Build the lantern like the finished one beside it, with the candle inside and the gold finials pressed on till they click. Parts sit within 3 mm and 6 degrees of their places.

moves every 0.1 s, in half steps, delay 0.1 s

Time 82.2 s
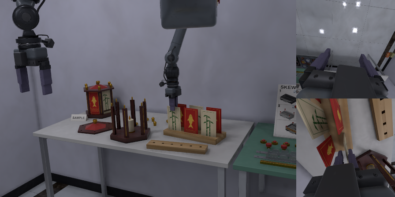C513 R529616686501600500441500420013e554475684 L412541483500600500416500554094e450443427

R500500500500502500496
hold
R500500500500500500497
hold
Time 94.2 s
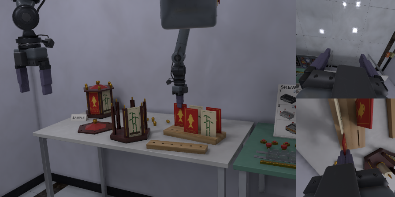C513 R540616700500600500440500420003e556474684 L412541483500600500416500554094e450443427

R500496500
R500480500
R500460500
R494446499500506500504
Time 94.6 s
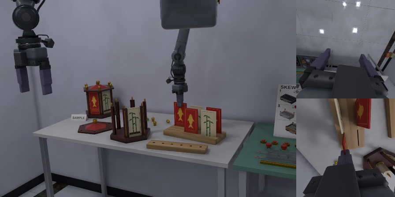C513 R540612700500600500440500420003e557470684 L412541483500600500416500554094e450443427

R484438498500512500500
R464426495498524498500
R447418492496534497500
R433418490496540497500
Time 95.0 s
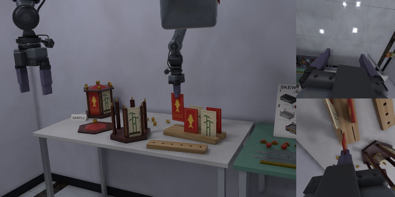C513 R532596698500600499427500432003e561458684 L412541483500600500416500554094e451443427

R429418489496540497500
R425420489496540497500
R425422489496542497500
R421424486494542497500
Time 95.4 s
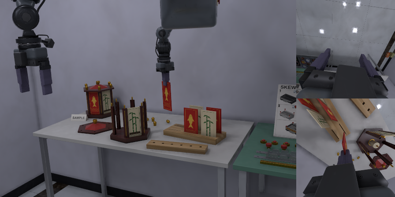C513 R516577696502600497409500458003e563453683 L412541483500600500416500554094e450443427

R419426486494542499500
R415432485496544499500
R413438485496548499500
R419456486494548499500
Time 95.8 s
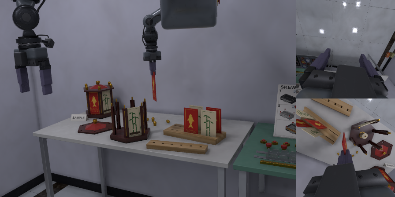C513 R497562692500600493400499492003e560456684 L412541483500600500416500554094e450443427

R431478490494542499500
R453500493496530499500
R476514496500516500500
R492512499
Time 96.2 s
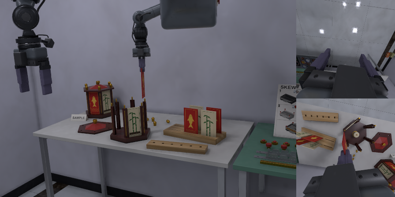C513 R487560691499599490401500515003e554463685 L412541483500600500416500554094e450443427

hold
hold
hold
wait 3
R502506502498502500500
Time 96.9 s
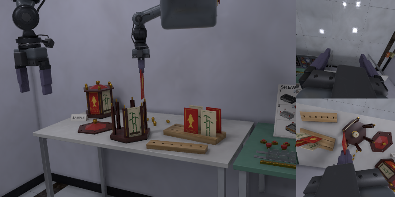C513 R486561691498600490401500515003e554463685 L412541483500600500416500554094e450443427

R504512503
R504520501498502500500
R502528500
R500526500
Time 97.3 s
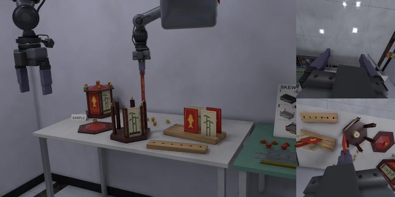C513 R487565691499599489401501517003e553464685 L412541483500600500416500554094e450443427

R498518500
R500510502
R501504504502500500500
R500504498506500499500
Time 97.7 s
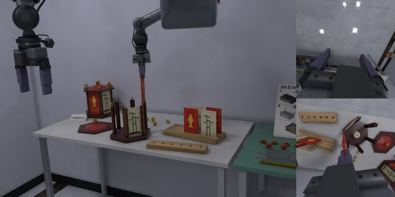C513 R487568691498599489401500517003e552465685 L412541483500600500416500554094e450443427

R498508488510500500500
R497512481512500498500
R498514484512500498500
R498516490508500499500
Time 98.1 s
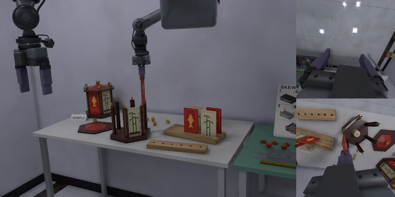C513 R486570688500600498401500517003e551466685 L412541483500600500416500554094e450443427

R499516494
hold
hold
hold
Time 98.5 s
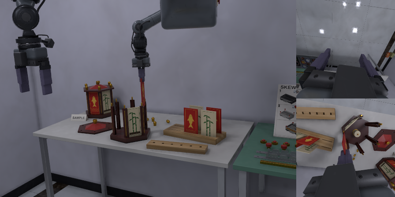C513 R486573687500600500401500517003e551467685 L412541483500600500416500554094e450443427

R500500500
R500504500
R500518500
R500536500
R500558500
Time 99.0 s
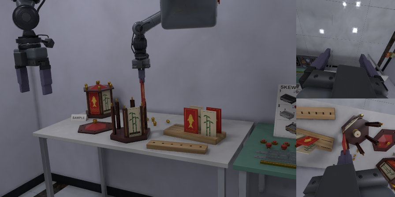C513 R486577687500600499401500517003e549469685 L412541483500600500416500554094e450443427

R500574500e476530498
R500578498
R498578500
R502580500
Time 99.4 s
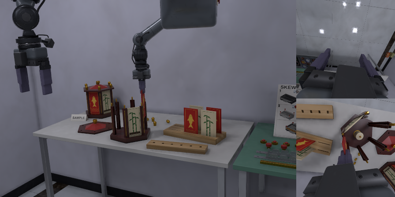C513 R486594687500600499401500517003e544478684 L412541483500600500416500554094e450443427

R500574500
R500558500
R500542500
R500528502
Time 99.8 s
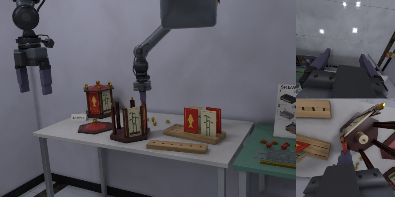C513 R486608687500600499401500517003e539486682 L412541483500600500416500554094e450443427

R500520500
R502510500
hold
hold
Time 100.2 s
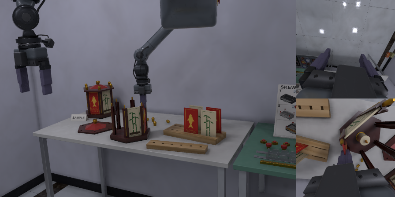C513 R486610687500600500401500517003e539488682 L412541483500600500416500554094e450443427

R498500500500500500523
hold
hold
hold
hold
